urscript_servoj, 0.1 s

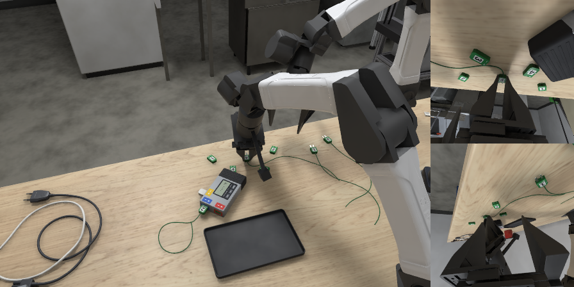R joints 24 6 116 31 57 -45, 366 -90 66, 12 65 -75, -98 21 2, 75. L joints 35 39 77 43 77 -29, 447 5 15, 16 -38 -91, 92 39 0, 15. Camera 321 612 627, 24 -70 -67, -95 -30 -3
servoj([0.4222, 0.1059, 2.0206, 0.5474, 0.9953, -0.7899]) # right
rq_move(1) # right
servoj([0.6166, 0.6836, 1.3353, 0.7553, 1.3465, -0.5147]) # left
rq_move(205) # left

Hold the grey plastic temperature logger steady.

servoj([0.6167, 0.6779, 1.3177, 0.8243, 1.3465, -0.5147]) # left
rq_move(239) # left
